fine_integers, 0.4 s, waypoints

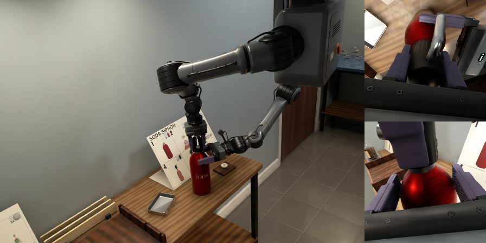R 423 175 979, 69 72 -8, 72 -69 0, 87. L 420 173 1034, -1 0 -100, -74 -67 0, 47. Base. Camera -288 1211 1768, 54 -72 -43, -82 -56 -11
42255,17471,97876,-18227,-7824,-16830,8680,42032,17322,103433,28715,-12742,-92,4749,0,0,0

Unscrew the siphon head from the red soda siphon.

42231,17460,97774,-18287,-7852,-16819,7726,42160,17326,103446,31451,473,-6,3777,3,-10,1
